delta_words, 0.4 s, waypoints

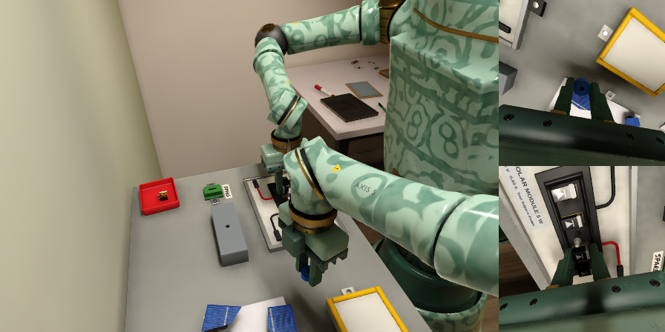R 59 534 663, 0 100 1, -97 0 -24, 24. L 71 482 372, 0 100 0, 52 1 -86, 25. Base. Camera 576, -3 57 82, 100 6 0

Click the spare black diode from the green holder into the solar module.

R right 1 down 6 tipaway 0 close 24 L left 2 tipaway 0 close 9 B500500500
